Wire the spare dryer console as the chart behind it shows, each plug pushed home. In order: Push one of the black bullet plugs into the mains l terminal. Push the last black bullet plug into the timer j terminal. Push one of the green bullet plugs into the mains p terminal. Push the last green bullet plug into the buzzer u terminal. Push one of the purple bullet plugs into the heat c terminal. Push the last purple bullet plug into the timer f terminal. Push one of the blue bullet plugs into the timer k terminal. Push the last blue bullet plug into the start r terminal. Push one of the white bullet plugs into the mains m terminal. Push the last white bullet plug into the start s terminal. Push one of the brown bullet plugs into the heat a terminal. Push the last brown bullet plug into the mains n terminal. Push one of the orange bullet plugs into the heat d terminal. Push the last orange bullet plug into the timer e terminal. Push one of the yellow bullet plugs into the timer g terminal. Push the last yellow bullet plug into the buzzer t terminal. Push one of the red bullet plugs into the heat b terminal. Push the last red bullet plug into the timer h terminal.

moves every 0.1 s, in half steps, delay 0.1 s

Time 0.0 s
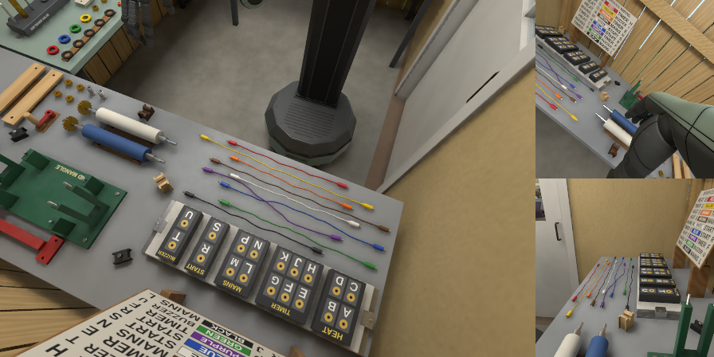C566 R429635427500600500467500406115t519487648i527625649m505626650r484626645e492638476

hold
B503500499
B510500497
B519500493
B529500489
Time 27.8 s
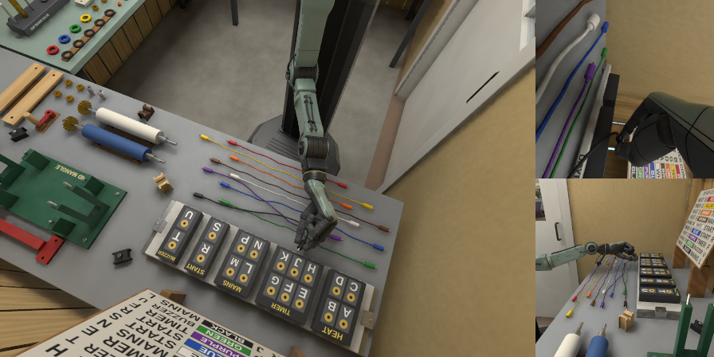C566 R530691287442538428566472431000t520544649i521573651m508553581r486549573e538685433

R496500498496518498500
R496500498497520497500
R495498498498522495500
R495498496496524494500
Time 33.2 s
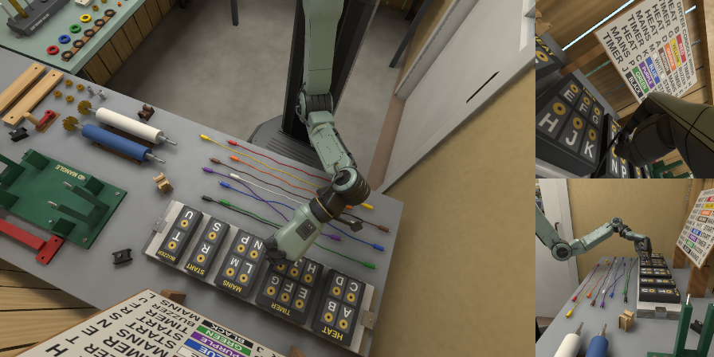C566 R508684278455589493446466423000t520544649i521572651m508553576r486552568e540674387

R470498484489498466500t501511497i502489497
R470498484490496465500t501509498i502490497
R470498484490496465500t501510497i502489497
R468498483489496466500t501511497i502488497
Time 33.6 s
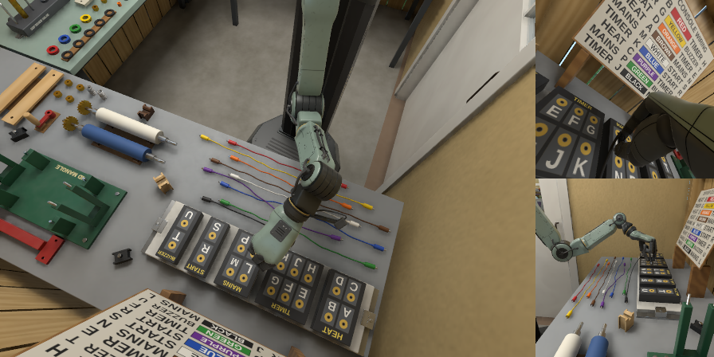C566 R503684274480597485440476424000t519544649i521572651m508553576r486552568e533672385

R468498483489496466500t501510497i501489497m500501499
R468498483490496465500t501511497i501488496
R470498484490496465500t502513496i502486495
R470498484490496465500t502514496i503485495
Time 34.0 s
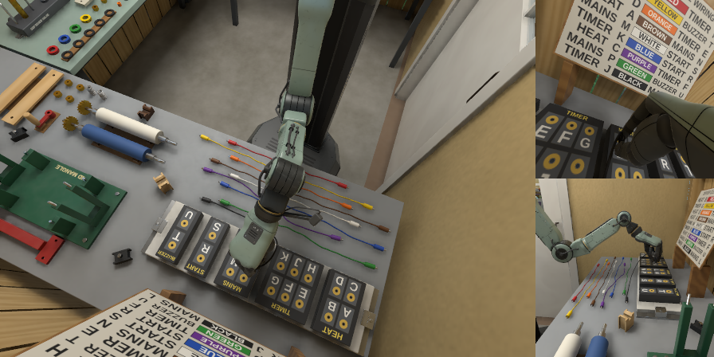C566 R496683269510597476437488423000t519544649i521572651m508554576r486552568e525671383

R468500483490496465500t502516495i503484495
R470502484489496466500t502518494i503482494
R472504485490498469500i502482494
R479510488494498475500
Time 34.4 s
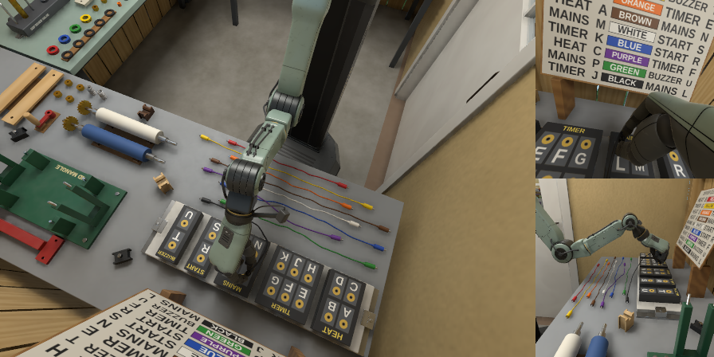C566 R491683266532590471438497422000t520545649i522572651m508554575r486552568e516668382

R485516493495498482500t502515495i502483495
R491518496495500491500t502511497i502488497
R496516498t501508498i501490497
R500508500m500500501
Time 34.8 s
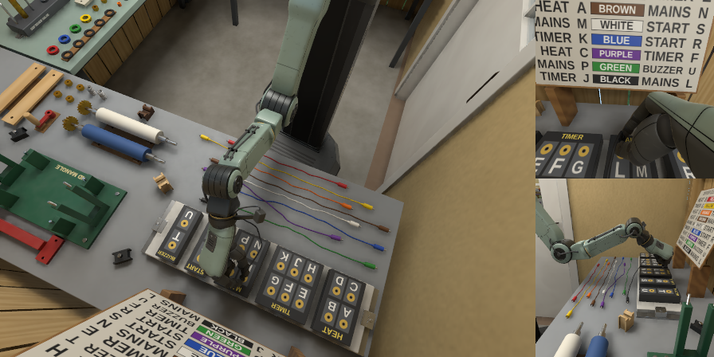C566 R489687264543585468438502421000t519545649i521573651m508554575r486552568e514668382

R502502501500500500500
R500500500
hold
hold
R501506503503500497500
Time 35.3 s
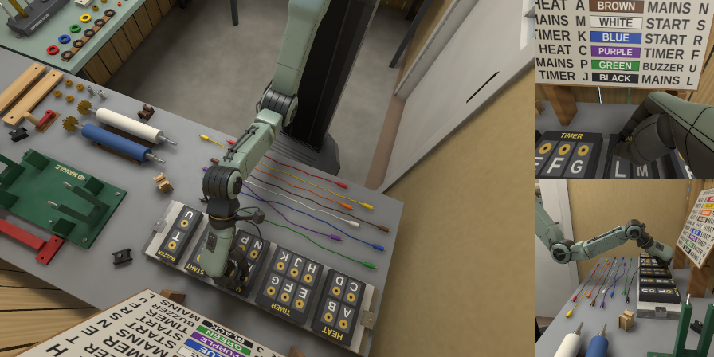C566 R489687264543584468438502421000t519544649i521572651m508554576r486552568e514668383

R500512504505502494500
R499512502502502495500
R500512500
R500512500
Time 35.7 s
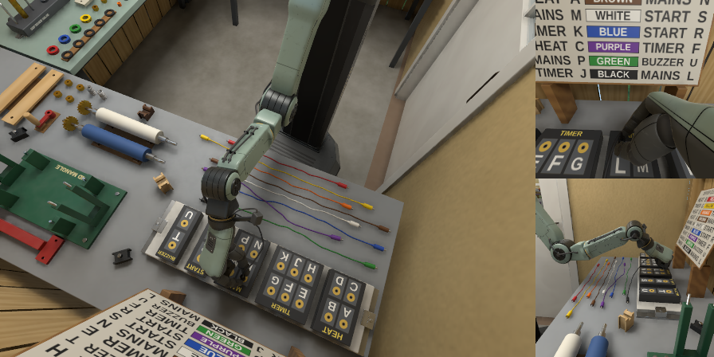C566 R489690264545584469438505422000t520544649i521572651m508554576r486552568e514668383

R502512501t501511497r500500501
Rt501513496i502489497
R501508498t501514495i502488496r500500499
Rt501515495i502486496r500500499
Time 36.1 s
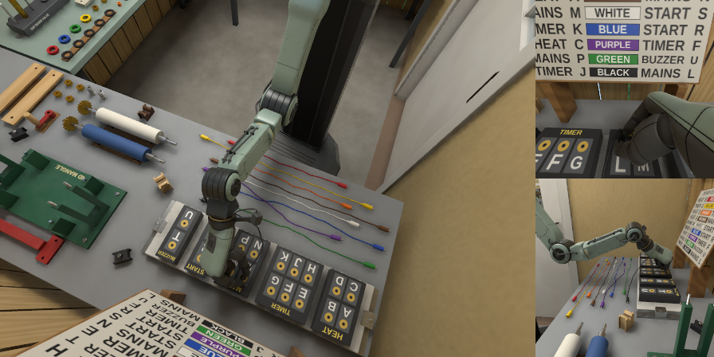C566 R489690265545584469438505422000t520544649i521572651m508554576r486552568e514668383

Rt501516495i503484495
Rt501517494i503482494m500500499
Rt501521492i504479492m500499500
Rt502530487i505469486r500500501
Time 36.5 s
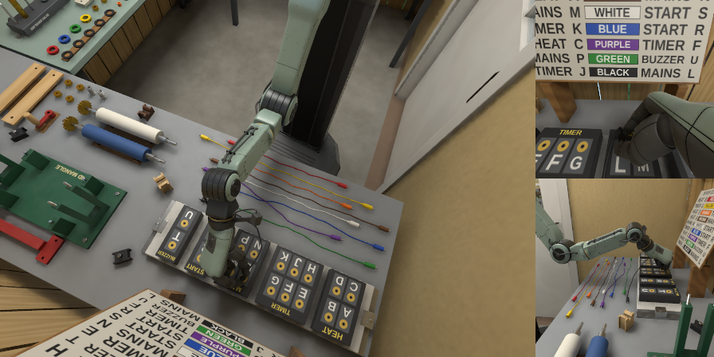C566 R489690264545584469438505422000t521545649i522572651m508554576r486552567e514668383

R500508500t503533485i506466484
R502512501
R502514501t503533485m500501500
R502520501r500500499
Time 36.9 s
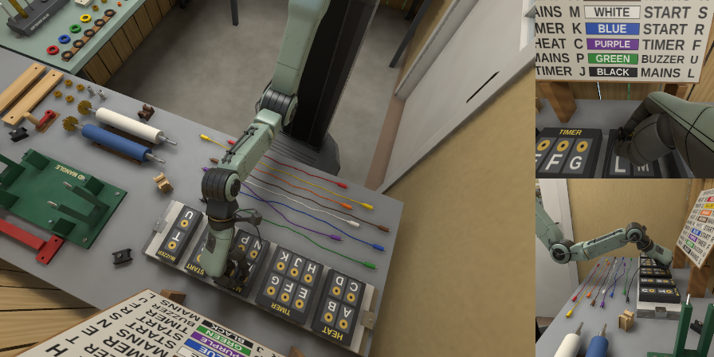C566 R489691265545584469438505422000t521546649i521571651m508553576r486552568e514668383

R502524501
R504526502
R504528502
R504528502
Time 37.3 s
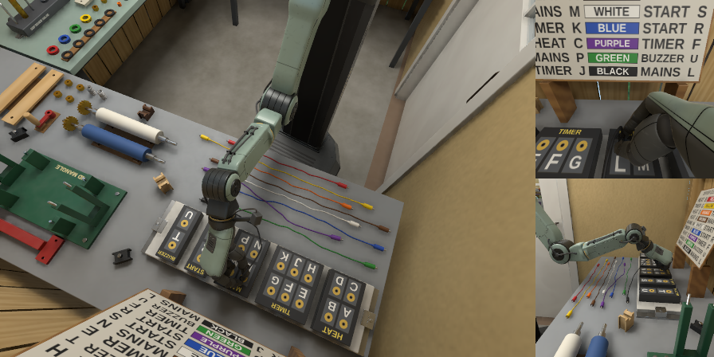C566 R489691265545583468438504422000t521546649i521571651m509554576r486552567e514668383

hold
hold
R506520501t503539480i508460479
R508514501t504541479i509459478
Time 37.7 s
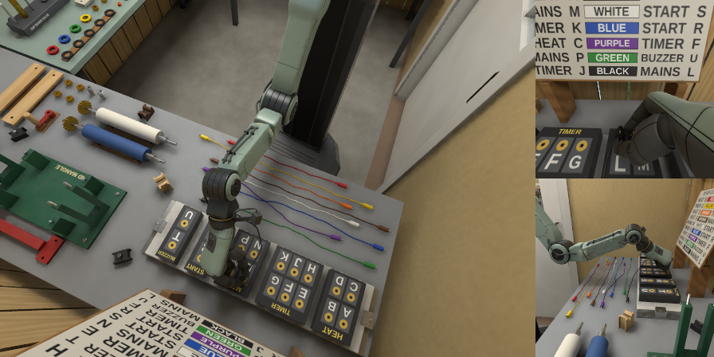C566 R489691265545583468438504422000t521546649i521571651m509554576r486552567e514668384

hold
R508516501
R508522501i509458478m500500499
R507528503
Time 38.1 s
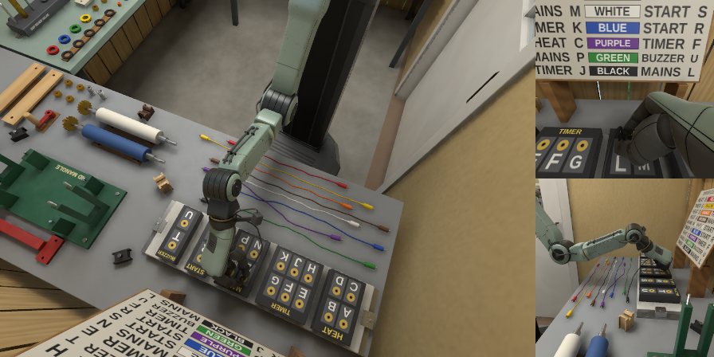C566 R489691264545583468437504422000t521546648i521572651m509554576r486552567e514669384

R507534503
R507538503505498498500
hold
hold
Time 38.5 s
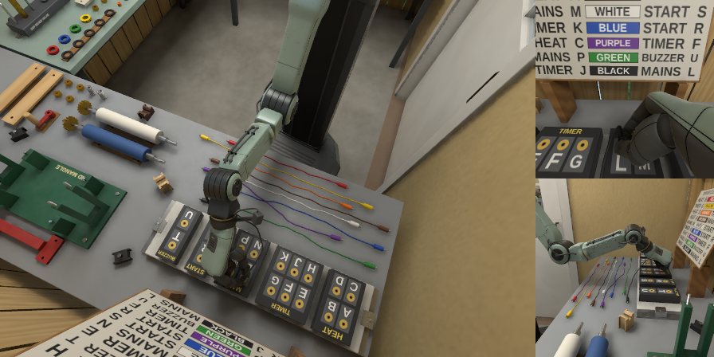C566 R489693265545583468438504422000t521546648i521572651m509554575r486552567e514669384

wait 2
R506526501t502522492i504477492
R504522500504500500500t500499500i500499500
R502514501503500499500i500501500
R502506501
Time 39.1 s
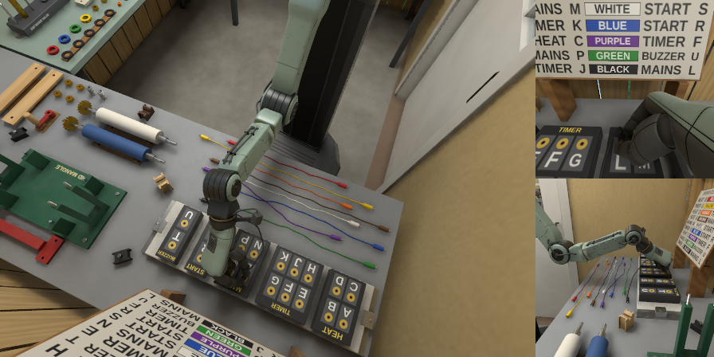C566 R489692265545583468438504422000t521544649i521572651m509554575r486552567e514669384

R499498502t500501500i500501500
R494488504500500500500t500500499i499501500
R487472509t500496499i499504499m500500501r500500501
R480458515t500490499i499507499m500500502r500498506
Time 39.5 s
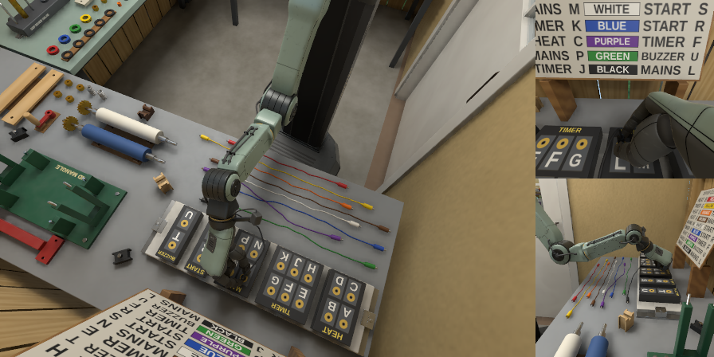C566 R488691265546583468438504422002t521543649i521574651m509554575r486552567e513669384

R477452522502498505500t499491500i499505499m500498508r500497508
R475456531506496511500t499495500i500502500m500496508r500497508
R479474537509494519500i500499500m499499509r500499506
R484492541513492525500r500500504
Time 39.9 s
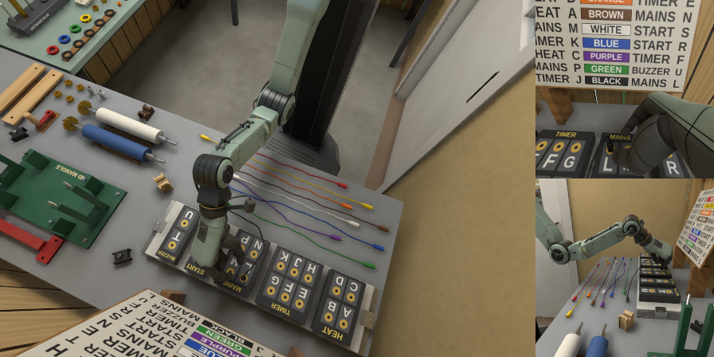C566 R483681271541587471439502421012t520534648i520579650m509551583r486548576e512668384

R487504544515492531500m499502504r500500503
R488510547514490533500i500499500m500500503
R488512547514490533500m500500503
R488508545514490533500
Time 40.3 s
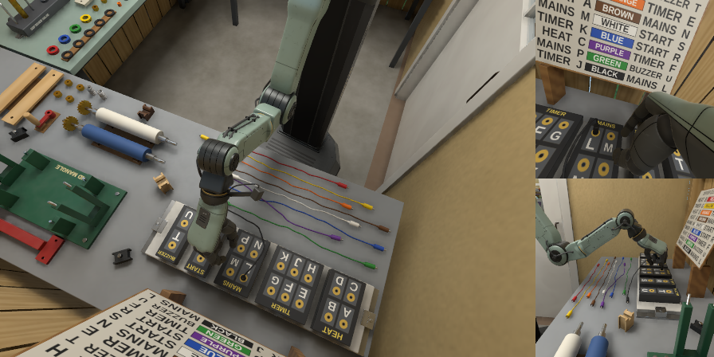C566 R479682282520596482444496417012t520535648i521579650m508552588r486548579e515671388

R490506546516490532500
R488504547516490533500
R488502547514490533500
R490500546514490533500
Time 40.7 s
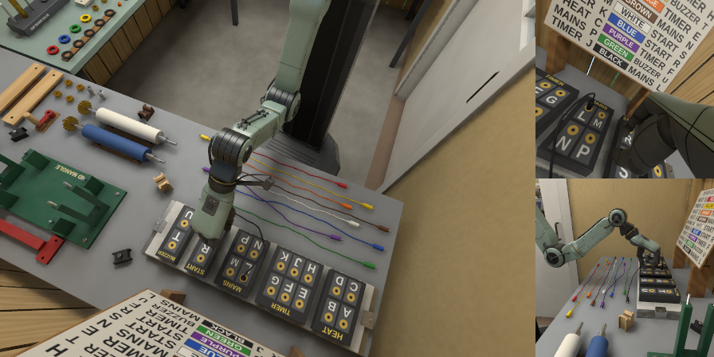C566 R475684293496600493452492413012t520535648i521578650m508552589r486548579e519674393

R489502548516492533500
R488502547516492532500
R488502545515490531500
R488502547514490533500
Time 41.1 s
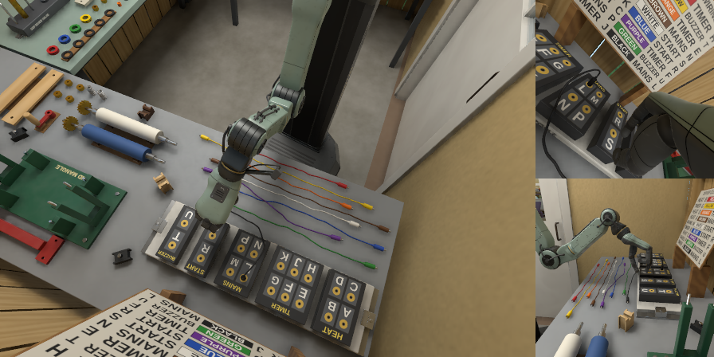C566 R471683304472596503461491408012t520535648i521578650m508552589r486548579e523678399

R487504549514492533500
R489506548514492533500
R489512543516490533500
R490520542516490533500
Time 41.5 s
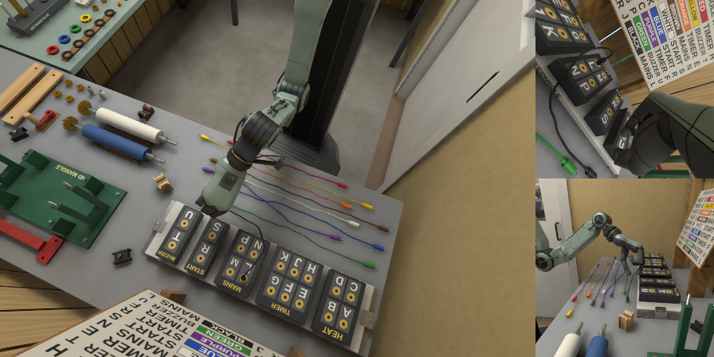C566 R467684315448585509470492405012t520535648i521578650m508552589r486548579e529681409

R493532534514492533500
R496542523514492533500
R499548513514490533500
R502550505514490533500
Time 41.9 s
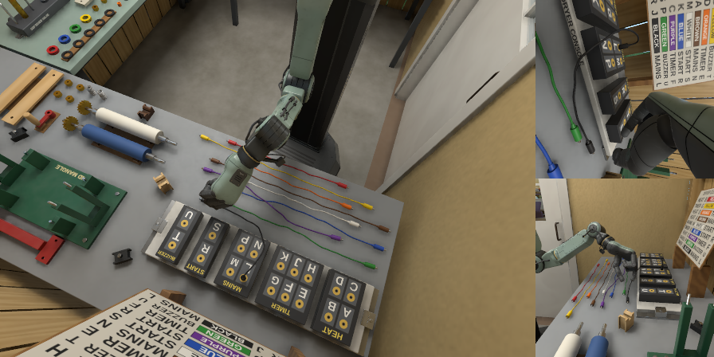C566 R465692322426566513479496402012t520535648i521578650m508552589r486548579e534684421

R499548502512492527500
R494542499508494521500
R490530502505496513500
R490518502502496505500
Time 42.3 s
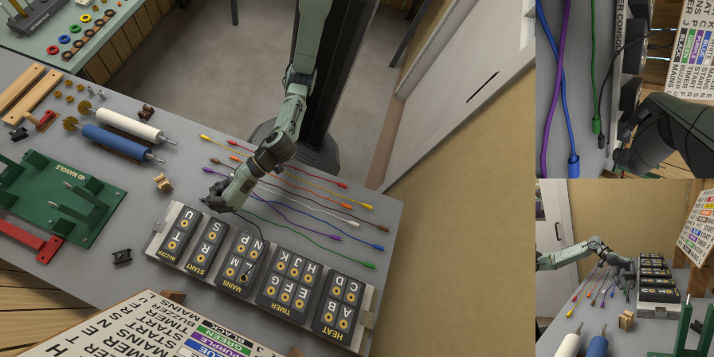C566 R464700322416552514484500401012t520535648i521578650m508552589r486548579e536684426

R493508501501498503500
hold
hold
hold
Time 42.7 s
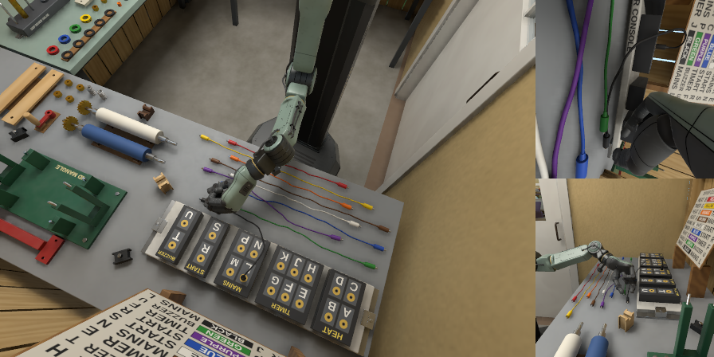C566 R462701322414550513485500401012t520535648i521578650m508552589r486548579e536684426

R495510502
R488524501498502499500
R487532501
R488532501
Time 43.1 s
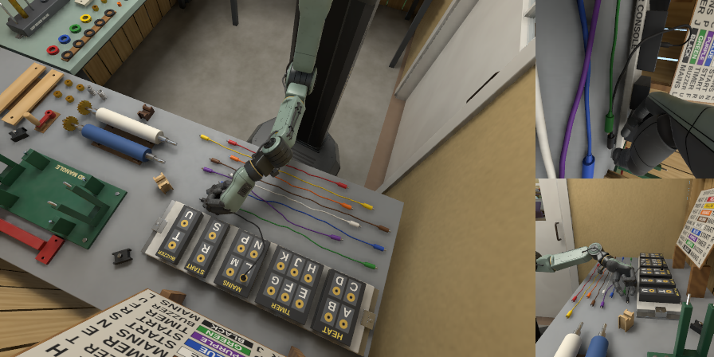C566 R460706322415550514484500401012t520535648i521578650m508552589r486548579e535684427

R496522500
R500512500
R500506500
hold
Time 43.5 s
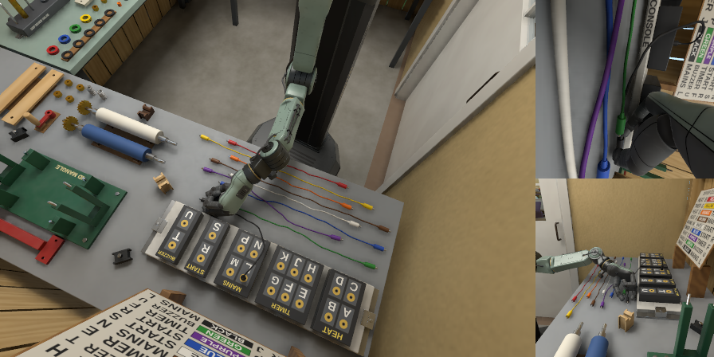C566 R460709322415550514484500401012t520535648i521578650m508552589r486548579e536684427

hold
Rt500502500i500497499
Rt500503500i501496499m500500497r500501497
Rm500500496r500500496
Ri500498500
Rm500500496r500500497
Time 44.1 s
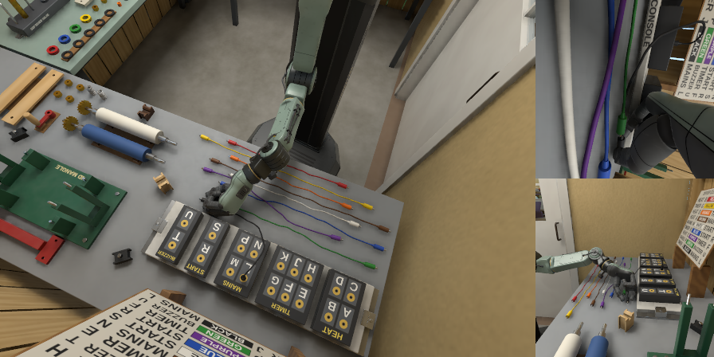C566 R460709322415550514484500401008t520537648i521575649m508552586r486549576e536684427

Rt500501500i500498500
Rm500500497r500501498
Rt500502500
Ri500499500
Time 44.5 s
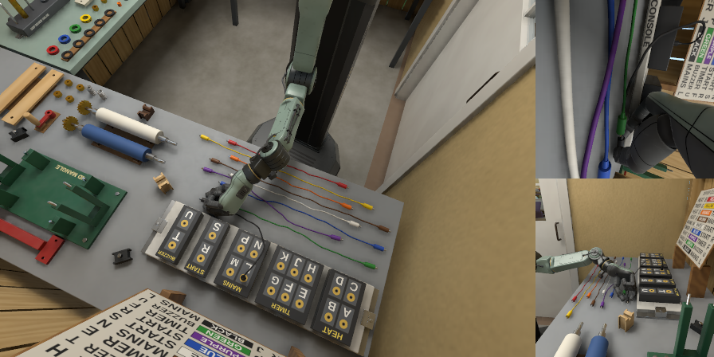C566 R460709322415550514484500401006t520538648i521573649m508553583r486549574e536684427

Ri500499500
Rt500501500i500498500
Rt500501500
hold
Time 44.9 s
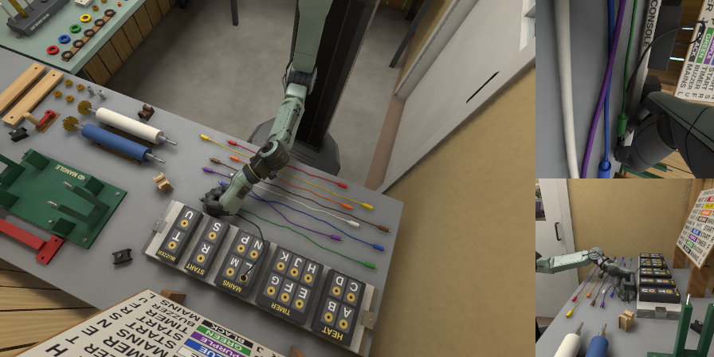C566 R460709322415550514484500401004t520539648i521573650m508552582r486549573e536684427

Rt499502500i500498500
hold
hold
Rt500502499i500497499
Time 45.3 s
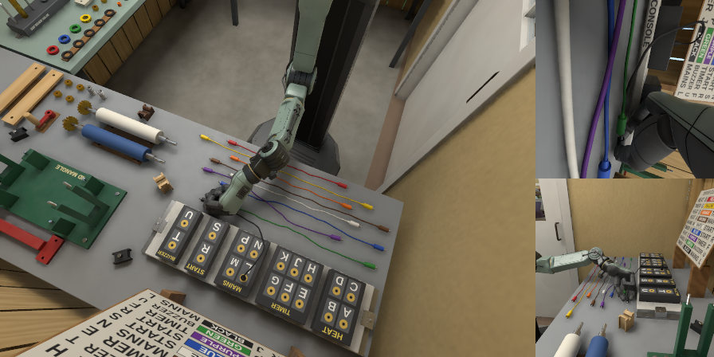C566 R460709322415550514484500401003t519541648i521572650m508552582r486549573e536684427

hold
hold
R500498500
R500494500
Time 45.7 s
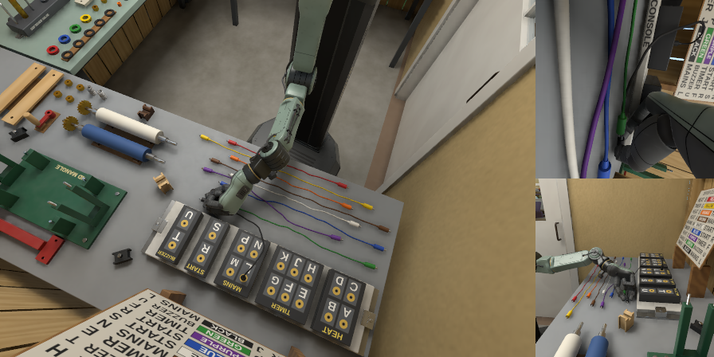C566 R460709322415550514484500401002t519541648i521571650m508552582r486549573e536684427

R500486500
R500476500
R500460500496502500500
R501446498492506503500
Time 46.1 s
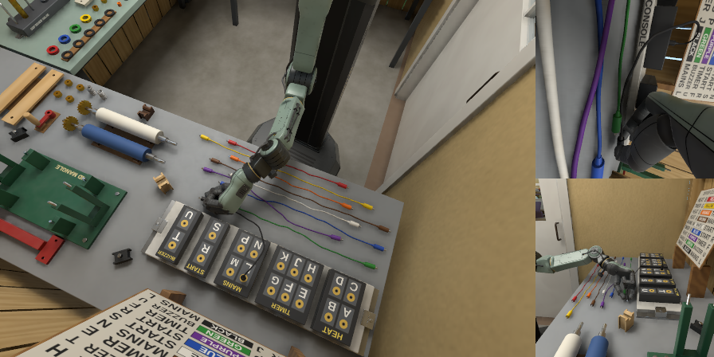C566 R460705323415550514484499401002t519541648i521571649m508552582r486549573e535684427

R506440492484510506500t501502500
R512442483479512508500
R520456474474514508500
R527474464473514507500
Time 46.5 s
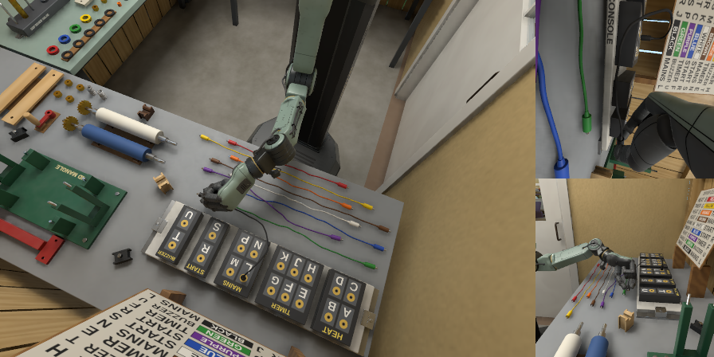C566 R462692320414549513477485404002t520541648i521571649m508552582r486549573e535684423

R531492459472514509500
R533498456471516511500i500497500
R531504459474514508500t500503499m500500499r500500499
R525506463478510505500t500504499i500496499
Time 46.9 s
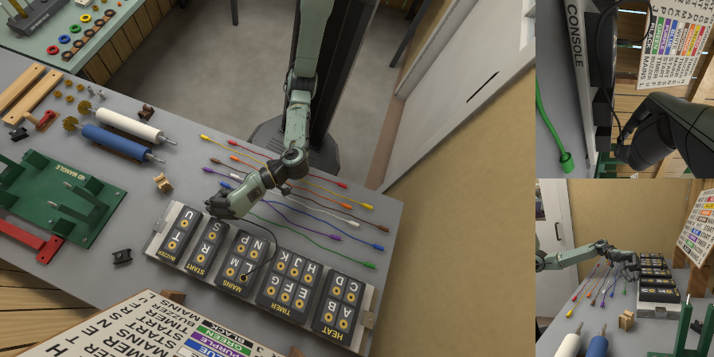C566 R469690311412546513468463413002t520541648i521571650m508552582r486549573e536683416

R516512474485506504500t501506499i501495499m500501498r500501498
R507512484492504503500m500501497r500501498
R503510488496502500500r500501498
R499508493
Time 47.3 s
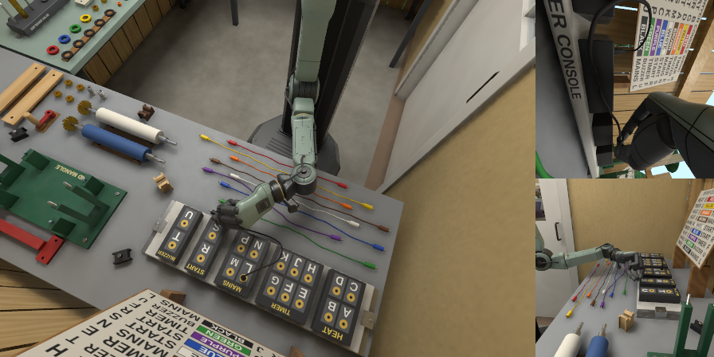C566 R472692306411544513465453419001t520542648i522570650m508553580r486550571e536682411

Rt500503499i500497499m500500501
Rr500500501
Rt501503499m500499502r500499502
Rm500499502
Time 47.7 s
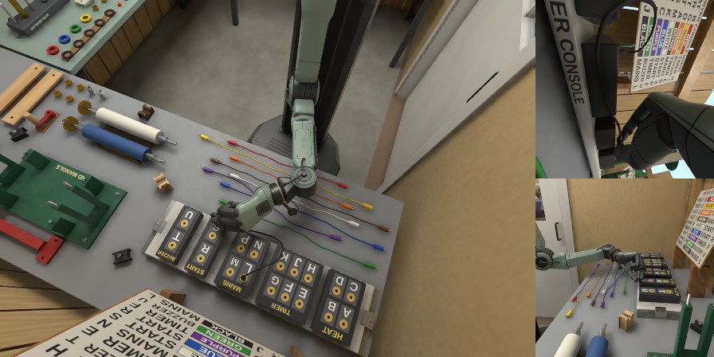C566 R471693305411545513465453419002t519541648i521570650m508553580r486550571e536682411

hold
hold
R500502500
hold
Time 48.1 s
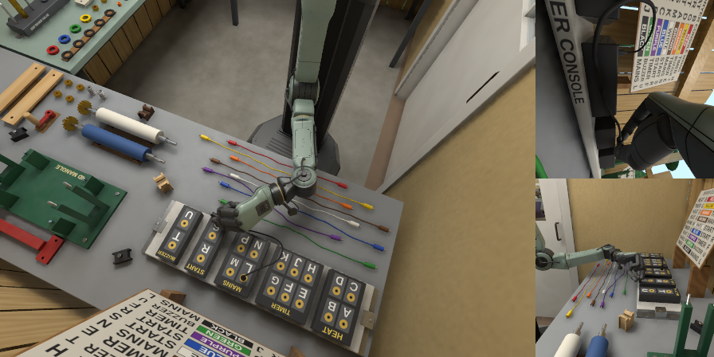C566 R471693305411545513465453419001t520541648i521570650m508552581r486550572e536682411

R500502500498498499500t500502500i500499500m500500501r500500501
R498502499m500500502r500500502
R498504499499498497500
R498504499m500500502r500500502
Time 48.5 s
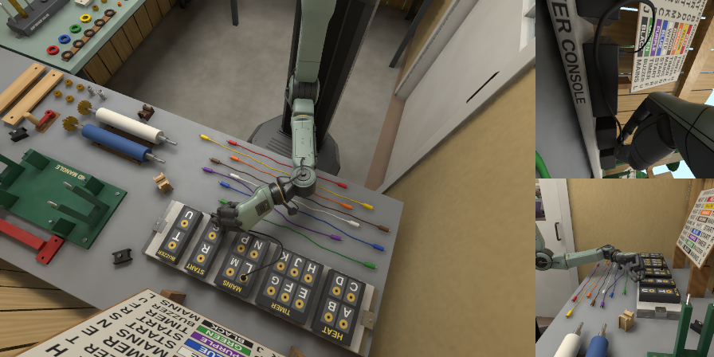C566 R471694305412545511465453419002t519541649i521571650m508552583r486550574e536682411

R498504499499498497500t501501499m500500502r500499502
R498504499m500500502
R497504501499500497500i500498499m500500502
Rt501501500r500500501
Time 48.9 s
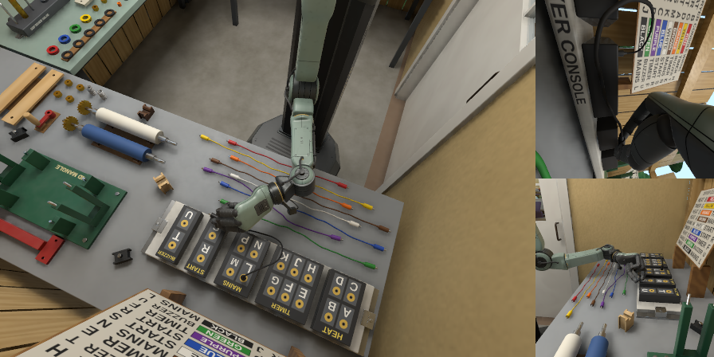C566 R471695305412547510465453419002t519541648i521571651m508552585r486549576e536682412

R500502500
R500502500500498500500m500500501
Ri500499500r500500501
R500500500
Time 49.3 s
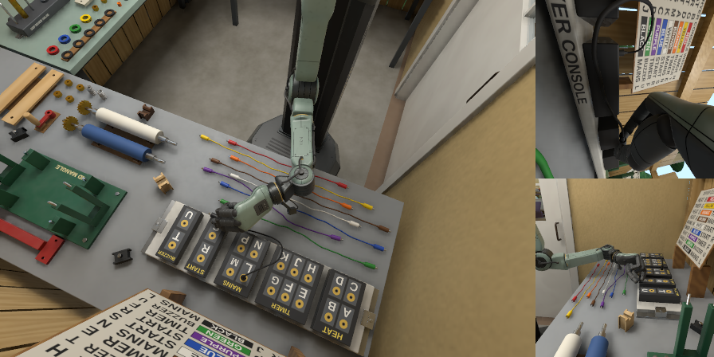C566 R471695305413548509466453419002t520541648i521571650m508552587r486549577e536682412

Rt500502499i500497499
R500496500t501506499i501493498m500500498r500500498
R501492503m500500496r500500497
R506486505499500497500r500500497
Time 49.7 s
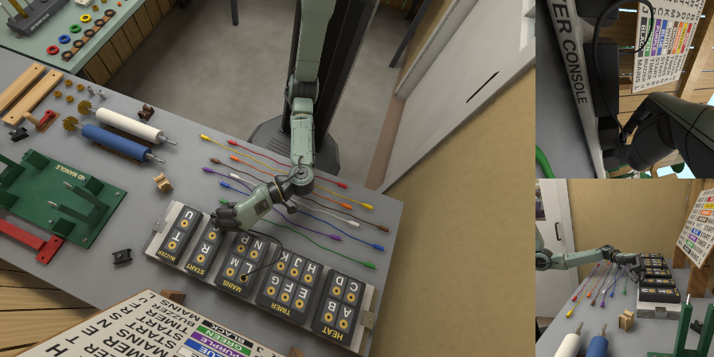C566 R471694305413548509466453419001t520541649i521570650m508552585r486549575e536682413

R511478505498498495500t501507498m500500496r500500497
R518474499499496487500m500500496r500501497
R526478490498494479500r500501497
R533482480497492472500i501493498m500500497r500501497
